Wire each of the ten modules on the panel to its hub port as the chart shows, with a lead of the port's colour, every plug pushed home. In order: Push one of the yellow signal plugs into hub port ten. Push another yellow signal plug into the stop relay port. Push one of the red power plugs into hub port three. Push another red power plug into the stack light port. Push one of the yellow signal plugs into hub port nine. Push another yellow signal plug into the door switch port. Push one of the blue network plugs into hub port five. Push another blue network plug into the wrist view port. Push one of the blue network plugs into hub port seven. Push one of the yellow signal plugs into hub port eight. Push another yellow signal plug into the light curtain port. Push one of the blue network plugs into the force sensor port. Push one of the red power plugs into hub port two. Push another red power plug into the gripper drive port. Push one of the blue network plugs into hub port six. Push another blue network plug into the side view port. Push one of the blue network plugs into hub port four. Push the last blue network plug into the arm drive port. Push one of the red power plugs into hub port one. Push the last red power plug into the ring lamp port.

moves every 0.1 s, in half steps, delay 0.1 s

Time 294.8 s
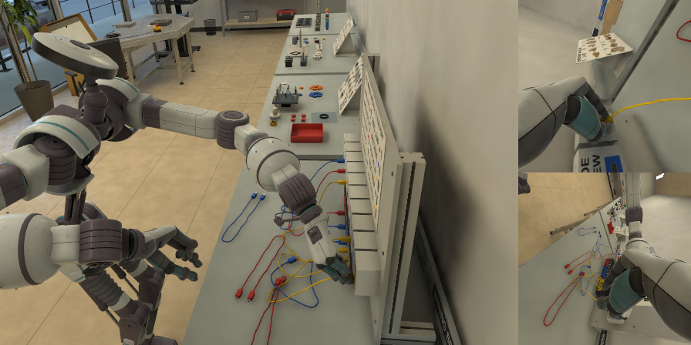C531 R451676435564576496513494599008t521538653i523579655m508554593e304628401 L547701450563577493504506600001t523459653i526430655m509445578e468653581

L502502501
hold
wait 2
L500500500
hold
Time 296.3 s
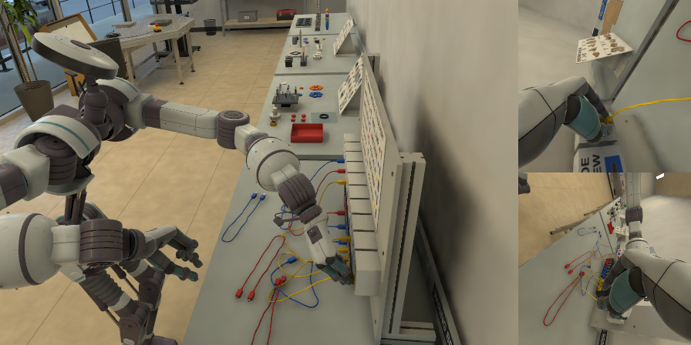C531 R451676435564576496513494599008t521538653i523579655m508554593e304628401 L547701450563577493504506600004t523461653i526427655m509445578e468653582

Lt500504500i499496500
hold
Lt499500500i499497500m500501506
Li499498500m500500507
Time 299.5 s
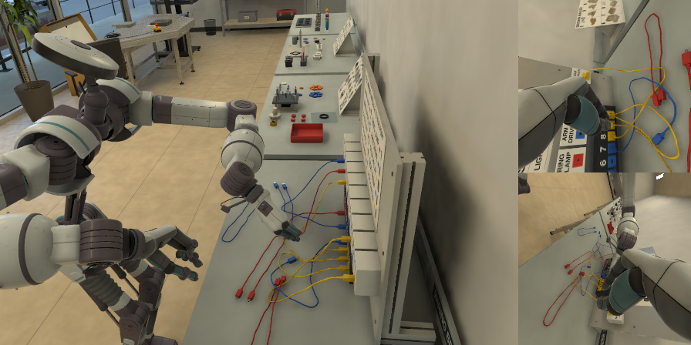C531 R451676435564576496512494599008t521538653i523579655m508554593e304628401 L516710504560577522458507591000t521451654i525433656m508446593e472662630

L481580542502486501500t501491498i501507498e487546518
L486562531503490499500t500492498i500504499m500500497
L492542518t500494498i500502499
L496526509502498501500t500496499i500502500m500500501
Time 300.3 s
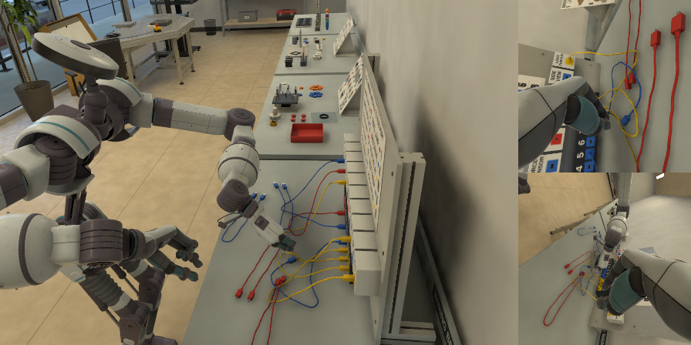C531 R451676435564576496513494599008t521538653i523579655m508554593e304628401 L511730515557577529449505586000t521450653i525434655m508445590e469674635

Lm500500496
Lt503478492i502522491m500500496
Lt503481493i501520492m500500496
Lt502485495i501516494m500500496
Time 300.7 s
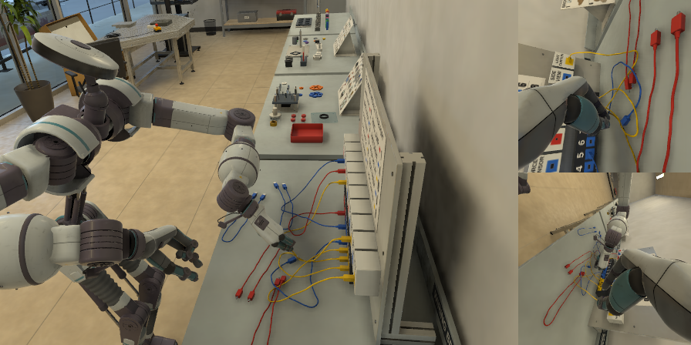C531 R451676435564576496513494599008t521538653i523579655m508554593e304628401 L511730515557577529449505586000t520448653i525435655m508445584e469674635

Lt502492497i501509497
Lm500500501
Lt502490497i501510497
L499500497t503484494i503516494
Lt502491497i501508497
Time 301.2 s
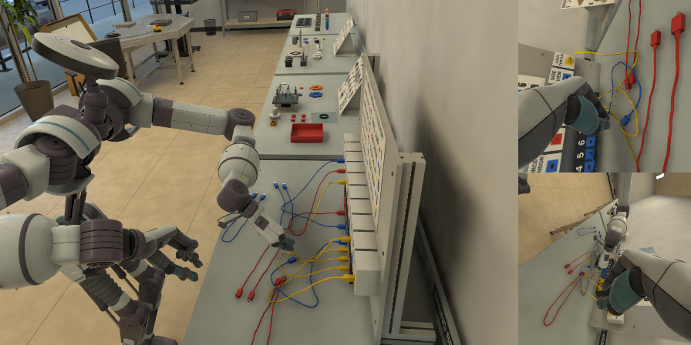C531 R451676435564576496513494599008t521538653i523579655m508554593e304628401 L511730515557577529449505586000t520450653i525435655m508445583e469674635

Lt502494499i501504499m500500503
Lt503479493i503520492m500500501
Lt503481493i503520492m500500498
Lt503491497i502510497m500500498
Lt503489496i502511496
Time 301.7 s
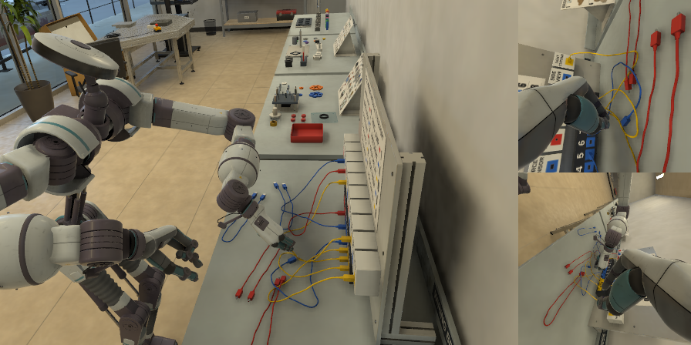C531 R451676435564576496513494599008t521538653i523579655m508554593e304628401 L511730515557577529449505586000t519448653i525435655m508445584e469674635

Lt503488496i502512496m500500501
Lt503491497i502509497m500500502
Lt503486495i502514495m500500501
Li502514495
Lt503484495i502516494m500500499
Li503516494m500500498
Lt504485495i503515494
Lt503488496i502512496
Lt503486495i502514495
Lt503486495i502515495
Lt503489497i502512496m500500501
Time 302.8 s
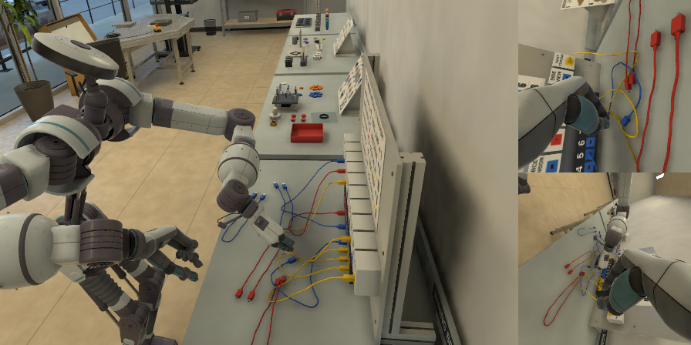C531 R451676435564576496513494599008t521538653i523579655m508554593e304628401 L511730515557577529449505586000t519448653i525434655m508445583e469674635

Lt503495499i501506498
Lt502500500i499500500m500500505
Li499499500m500500506
Lm500500506
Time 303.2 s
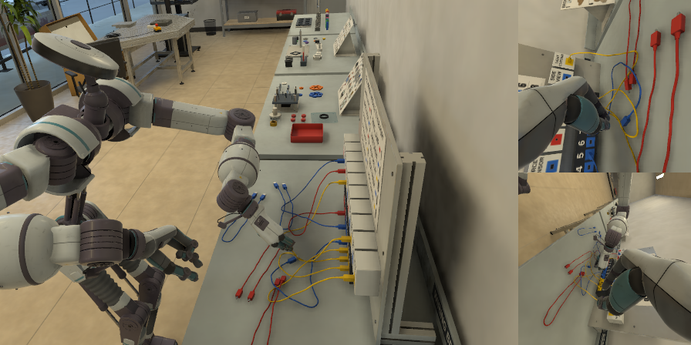C531 R451676435564576496513494599008t521538653i523579655m508554593e304628401 L511730515557577529449505586000t519451654i525436655m508446585e469674635

Lm500500504
Lm500500503
Lm500500502
hold
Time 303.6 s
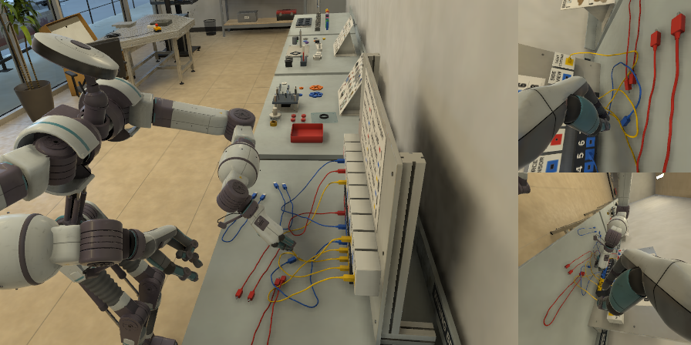C531 R451676435564576496513494599008t521538653i523579655m508554593e304628401 L511730515557577529449505586000t519452654i525436655m508446591e469674635

Lm500500501
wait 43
L502500501
L501502503t502499500i500497501
L501508503498498499500t502504500i499492501
L500516500t502510499i498487501
L501526498499498497500t501510499i498488500
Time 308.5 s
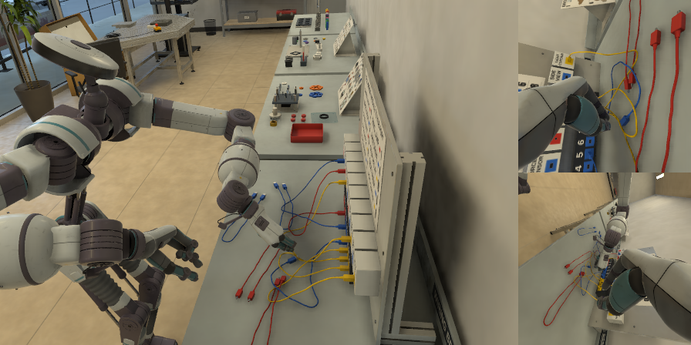C531 R451676435564576496513494599008t521538653i523579655m508554593e304628401 L511731515557577529448506585000t521454654i525433656m508446593e469674635

L503536499i498488500e496516494
L503542499500498500500i500496499e494516493
L503540499i500499499e494518493
L499534497
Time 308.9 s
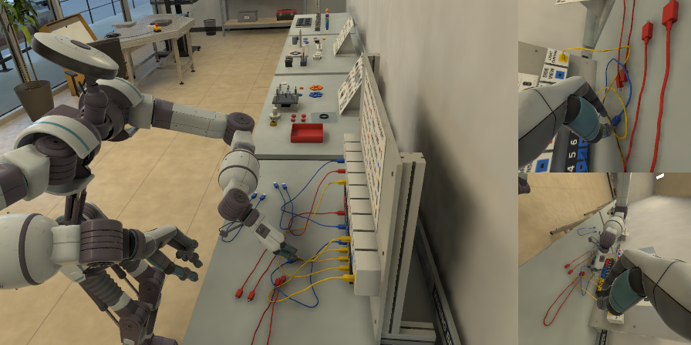C531 R451676435564576496513494599008t521538653i523579655m508554593e304628401 L512739515557576530447506584008t521462653i523421655m508446593e468678634

L498526499
L500512500
L500508500
L500506500
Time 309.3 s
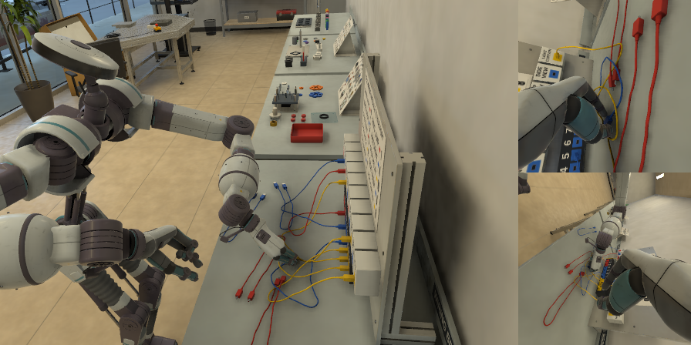C531 R451676435564576496513494599008t521538653i523579655m508554593e304628401 L512744515557576530447506585008t521462653i523421655m508446593e467681633

L500502500
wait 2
Lt500497500i500503500
Lt501496500i501505500
Lt501495500i501505500
Lt501496500i501505500
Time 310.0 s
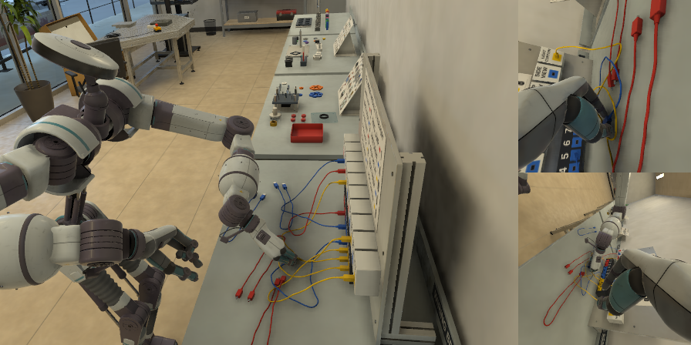C531 R451676435564576496513494599008t521538653i523579655m508554593e304628401 L512744515557576530447506585005t521460653i524424655m508446593e466681633

Lt501501500i500501500
Lt501493498i501508497m500500498
Lt502485495i502515494m500501496
Lt502487496i502511496
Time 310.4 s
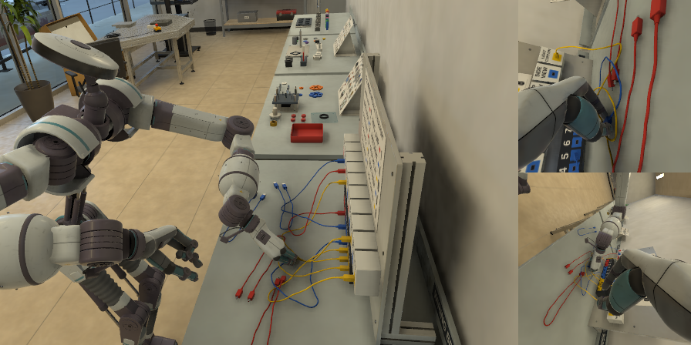C531 R451676435564576496513494599008t521538653i523579655m508554593e304628401 L512744515557576530447506585001t521459653i524428654m508446592e466681633

Lt501491498i501507498m500500496
Lm500500496
Lm500500496
Lm500500496
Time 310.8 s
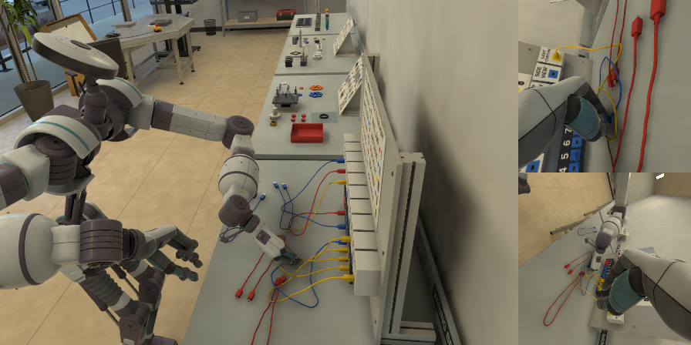C531 R451676435564576496513494599008t521538653i523579655m508554593e304628401 L512744515557576530447506585001t521458653i524427655m508446586e466681634

hold
L498500499m500500496
L497500497
L492498494m500499497
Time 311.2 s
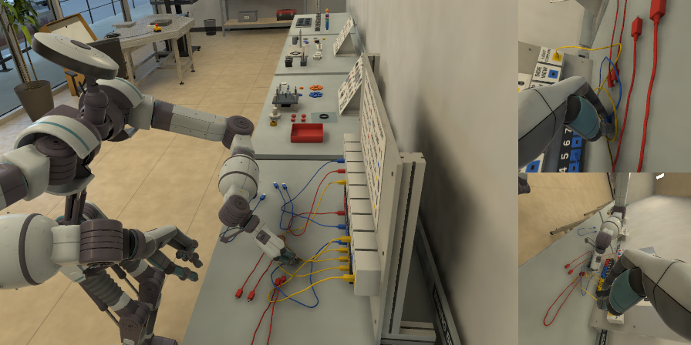C531 R451676435564576496513494599008t521538653i523579655m508554593e304628401 L512744515557576530447506585001t521458653i524427655m509446582e466681634

L486494492
L483486490
L484476491m500499499
L488464492e508480492
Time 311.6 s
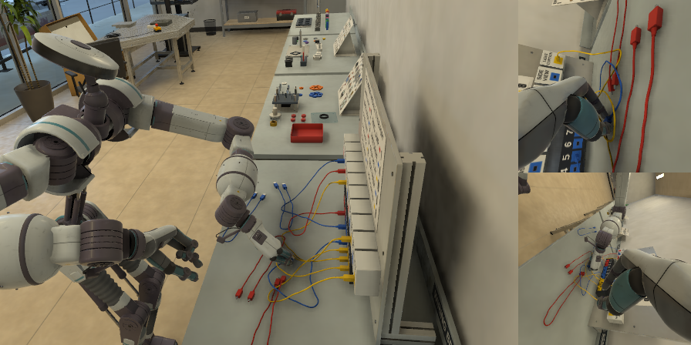C531 R451676435564576496513494599008t521538653i523579655m508554593e304628401 L509742513557576530447506585001t521458653i524427655m509445580e467682632

L492452494e511472496
L497442501500502500500t502491497i502510497e511466505
L502438510500506500500e509462519
L513434521500512500500e508456541
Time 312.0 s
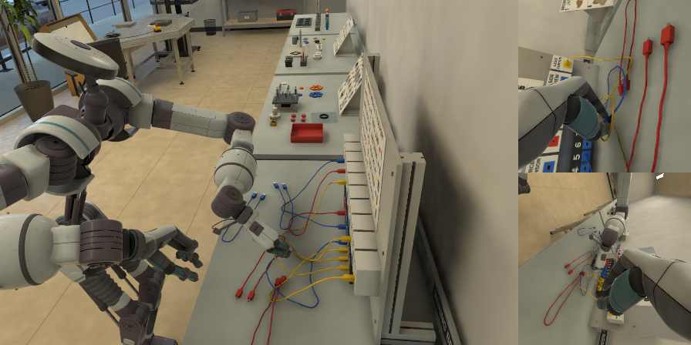C531 R451676435564576496513494599008t521538653i523579655m508554593e304628401 L507731512558576529448507585001t521457653i524427655m509444579e468677632

L523436537500520500500t501490497i501511497e504450565
L531438549500528500500
L537436558499534502500t502488497i502513496
L542438563499534502500t502485496i503515495
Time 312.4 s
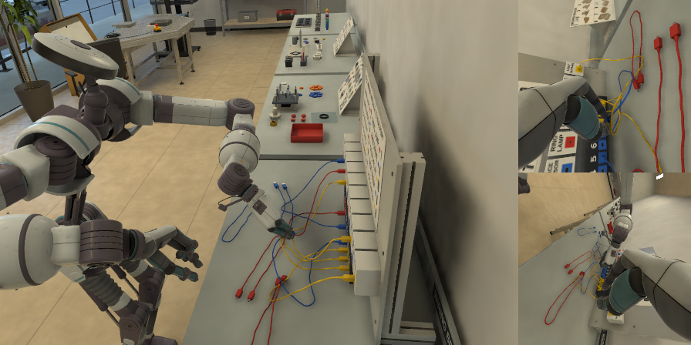C531 R451676435564576497512494599008t521538653i523579655m508554593e304628401 L512717520562576519463507593001t521458653i524427655m509444579e469666645

L544440563499534502500t502483495i503517494e480430598
L547446562499534502500t503481494i503520493e477426591
L551452562499532502500t503479493i503522492
L558464561499528502500i503522491
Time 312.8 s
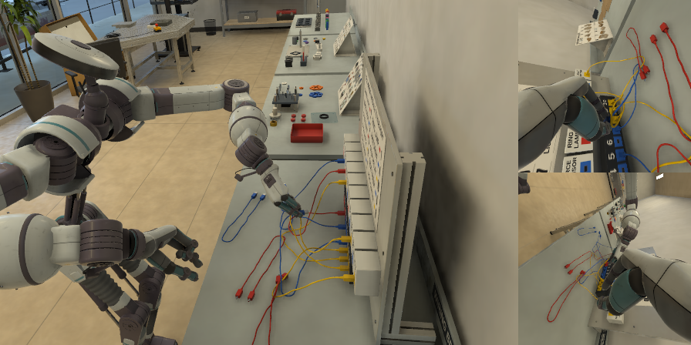C531 R451676435565576497512494599008t521538653i523579655m508554593e304628401 L522705532565576504487506599001t521457653i525428655m509444579e465652665

L563474559499524502500t503478492
L568482559501520503500
L569486557499518502500
L567490547499516502500e493454510
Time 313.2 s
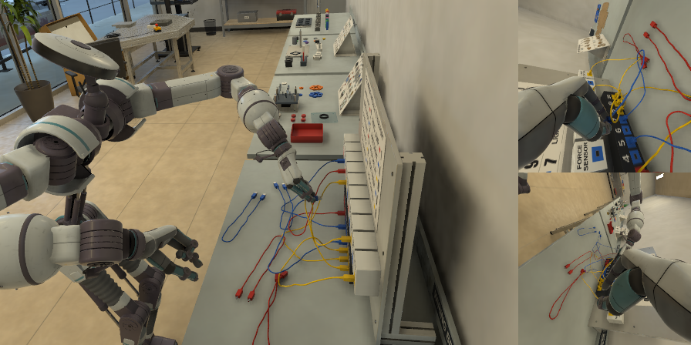C531 R451676435564576496513494599008t521538653i523579655m508554593e304628401 L535700545565576493504506600000t521457653i524428655m509444579e461640676

L563498535499512502500e498468499
L558506522500508500500e505492489
L548514510e509510484
L534518502e509516484
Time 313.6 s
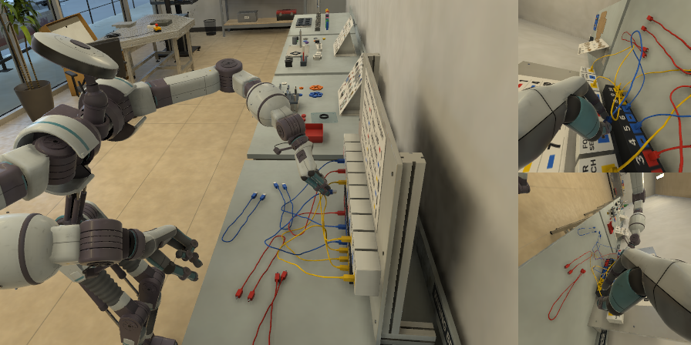C531 R451676435564576496513494599008t521538653i523579655m508554593e304627401 L548700551563576487512506599000t521456653i524428655m509444579e460634677

L523510497e508512486
L513504499e503506493
Le502502496
L502496501
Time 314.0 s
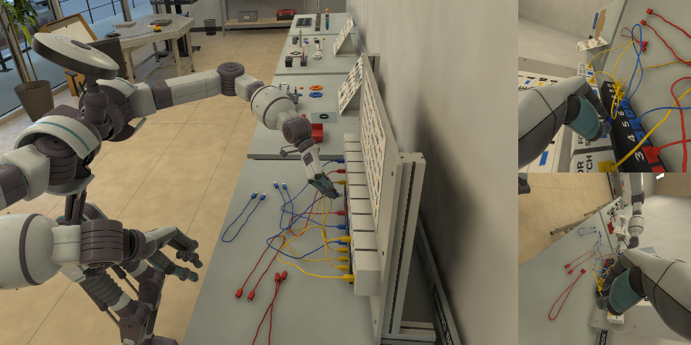C531 R451676435564576496513494599008t521538653i523579655m508554593e304628401 L552702551563576488512506599000t521457653i524428655m509444579e462637674

hold
hold
hold
hold
hold
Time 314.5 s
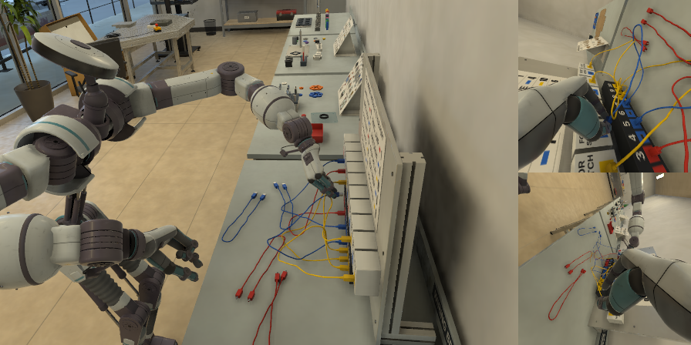C531 R451676435564576496513494599008t521538653i523579655m508554593e304628401 L552702551564576488512506599000t521457653i524428655m509444579e462636674

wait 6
L507496499493492506500
L514494498487486510500
L513496499490490507500
L509500500
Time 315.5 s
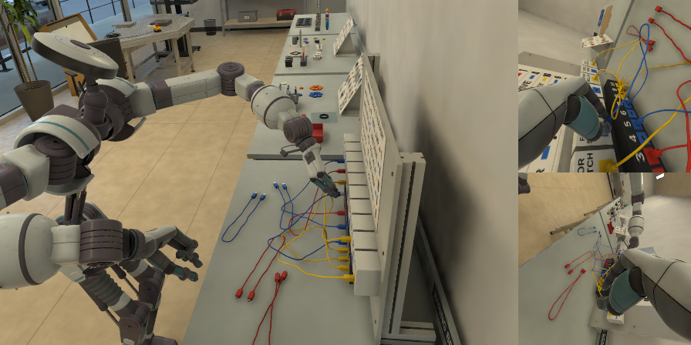C531 R451676435564576496513494599008t521538653i523579655m508554593e304628401 L553701550561578487507511599000t521457653i524428655m509444579e462637674

L507500499
L507500499
L507500499
L507500499
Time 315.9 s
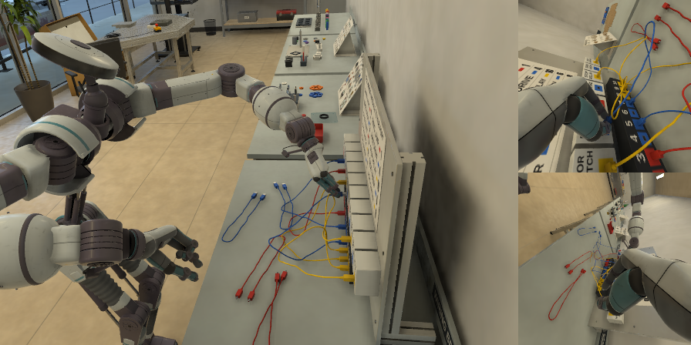C531 R451676435564576496513494599008t521538653i523579655m508554593e304628401 L555701550561578487505513599000t521457653i524428655m509444579e462638673

L504500500t502482494i503520493
L504500500t501488497i502513496m500500499
L506500501t502491498i502511497
Lt502490497i502512496
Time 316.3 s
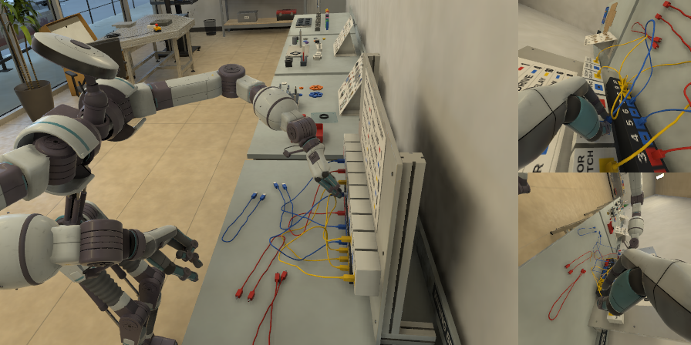C531 R451676435564576496513494599008t521538653i523579655m508554593e304628401 L556701550561578487505513599001t521457653i524427655m509444579e462638672

Lt501487496i502515495
L504500502t501485495i502517494
Lt501482494i503519493
Lt502480493i504521492
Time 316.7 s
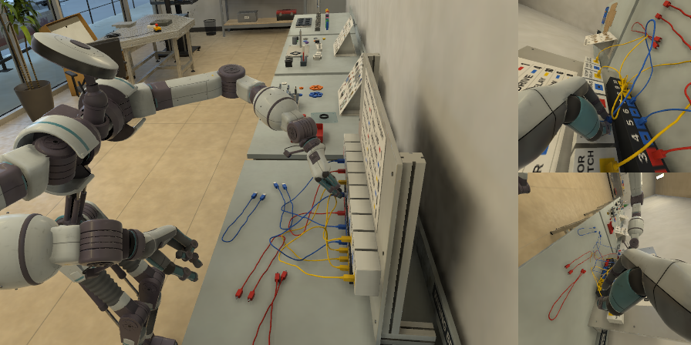C531 R451676435564576496513494599008t521538653i523579655m508554593e304628401 L557701550561578487505513599001t521457653i524428655m509444578e463639672

L504500502t502478493i504523491
hold
hold
hold
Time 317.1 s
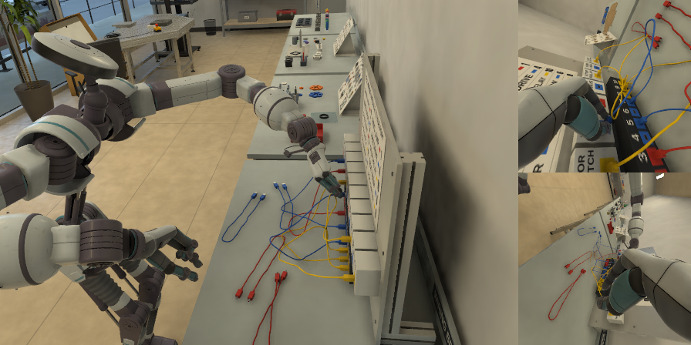C531 R451676435564576496513494599008t521538653i523579655m508554593e304628401 L557701550561578487505513599000t521456653i524428655m509444578e463639672

hold
L509502500
L513502499
L518502499
L518504499e504500491
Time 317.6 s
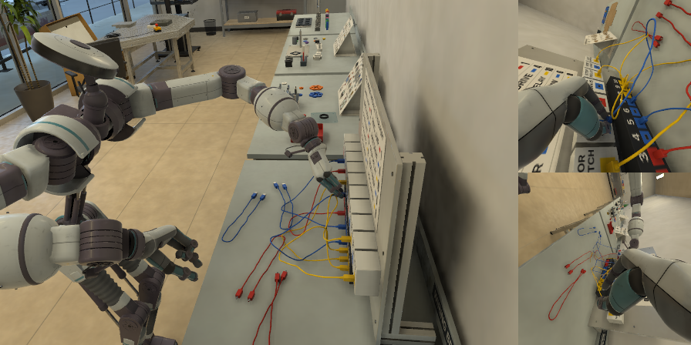C531 R451676435564576496513494599008t521538653i523579655m508554593e304628401 L558701550561578487505513599000t521456653i524428655m509444578e463639671

L521506498
L525506498
hold
L515506500
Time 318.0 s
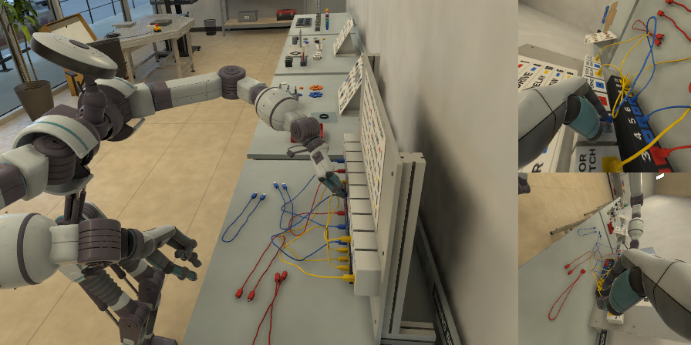C531 R450676435565576496513494599008t521538653i523579655m508554593e304628401 L559701549561578487505512599000t522457653i524428655m509444578e464639670

L511506500
L504504502
L502504501
L502504501
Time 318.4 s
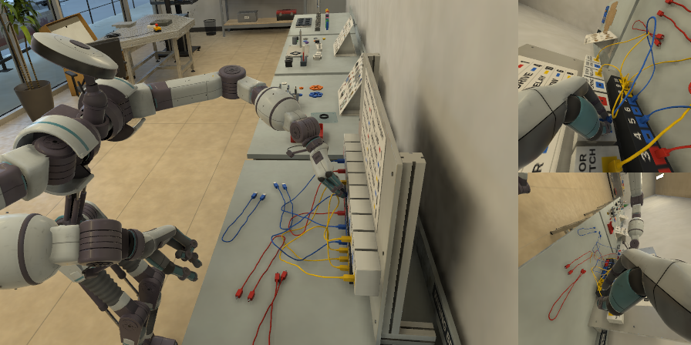C531 R450676435564576496513494599008t521538653i523579655m508554593e304628401 L559701550561578487505512599000t521457653i524428655m509444578e463639670

Lt503478492
hold
hold
R500500489 Lt503483495i503517494
R496500474 L502502501t501494498i501506498
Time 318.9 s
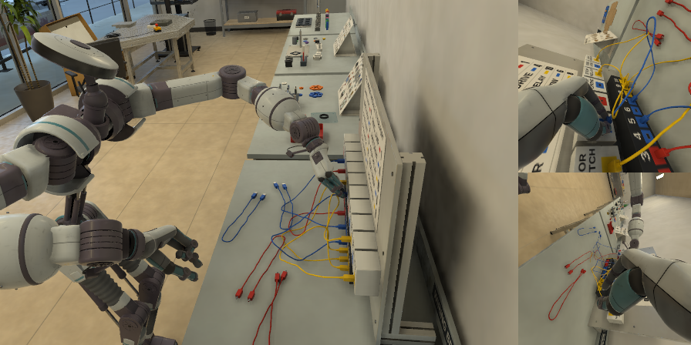C531 R451676435564576496512494599008t521538653i523579655m508554593e304628401 L559701550561578487505513599000t521457653i524428655m509444578e463639670

R493500451 L499498502t500501500i500499500
R493502433 L495492502500498500500
R490502423 L484482502t500501500
R491500426 L470474498500496500500t500501500i500500499
